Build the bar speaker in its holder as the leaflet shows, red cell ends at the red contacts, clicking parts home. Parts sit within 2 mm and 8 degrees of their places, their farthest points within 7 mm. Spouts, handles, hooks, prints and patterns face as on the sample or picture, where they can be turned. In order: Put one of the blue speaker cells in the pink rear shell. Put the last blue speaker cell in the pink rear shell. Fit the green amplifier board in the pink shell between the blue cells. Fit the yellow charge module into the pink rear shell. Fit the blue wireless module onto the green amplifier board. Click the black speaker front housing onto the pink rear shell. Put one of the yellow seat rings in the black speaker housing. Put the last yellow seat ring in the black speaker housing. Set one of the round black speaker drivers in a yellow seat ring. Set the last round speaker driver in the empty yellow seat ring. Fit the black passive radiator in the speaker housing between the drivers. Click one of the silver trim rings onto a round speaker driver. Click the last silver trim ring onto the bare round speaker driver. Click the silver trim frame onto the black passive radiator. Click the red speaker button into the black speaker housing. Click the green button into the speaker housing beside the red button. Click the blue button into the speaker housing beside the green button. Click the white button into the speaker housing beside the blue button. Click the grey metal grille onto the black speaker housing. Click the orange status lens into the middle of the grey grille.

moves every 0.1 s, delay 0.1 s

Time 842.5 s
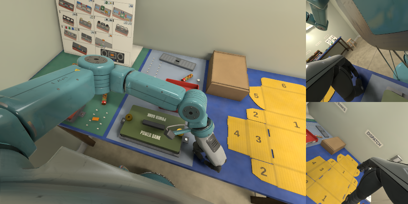C557 R625540250500600500530500595096t515488623i521606624m504606625e627550186 L542617266503600491432509572001t517467607i518444609m506457574e459566314 E518557

Lt500496498
Lt500496498m500500497
Lt500495498i501506498m500500497
Li501506497
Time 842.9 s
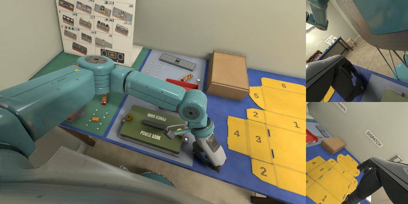C557 R625540250500600500530500595096t515488623i521606624m504606625e627550186 L542617266503600491432509572001t518466606i519444608m506457571e459567314 E518557

L500500500t500494497i501507496m500500497
L500499501
L500497501t501493497i502508496m500500497
L500495500t500495497i501506497
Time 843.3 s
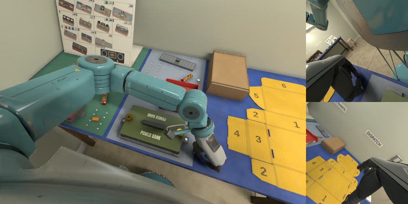C557 R625540250500600500530500595096t515488623i521606624m504606625e627550186 L542617266503600491432509572001t517466607i518444609m506457567e459566314 E518557

L500493499t501496498i501505498m500499498
L500492500t500496498
L500494500e501493502
L500497500
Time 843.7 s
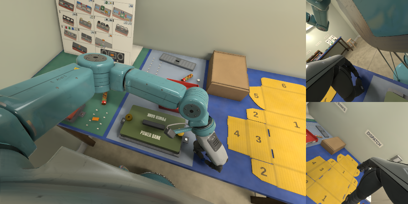C557 R625540250500600500530500595096t515488623i521606624m504606625e627550186 L542614266503600491432509572001t518466607i519444609m506456565e459565315 E518557

hold
hold
hold
L500488501
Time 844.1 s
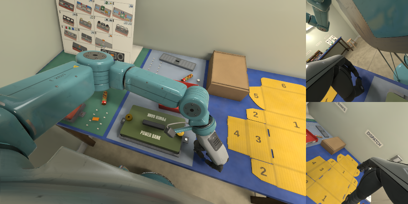C557 R625540250500600500530500595096t515488623i521606624m504606625e627550186 L542614266503600491432509572001t517466607i519444609m506456564e459564315 E518557

L498476502
L491466507500499500500
L482464512500496500500
L468472518500491500500
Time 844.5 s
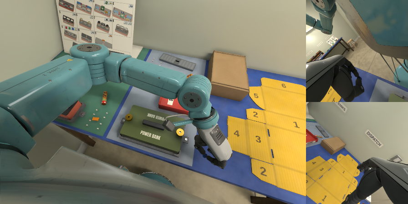C557 R625540250500600500530500595096t515488623i521606624m504606625e627550186 L539603268504600491431509572001t517466607i519444609m506456564e458560317 E518557

L457484523500487500500i501505497
L451494526500485500500t501495497i501506496e435491503
L449498526500485500500t501494497i501507496m500500499e433492496
L449500525499486501500e432493489
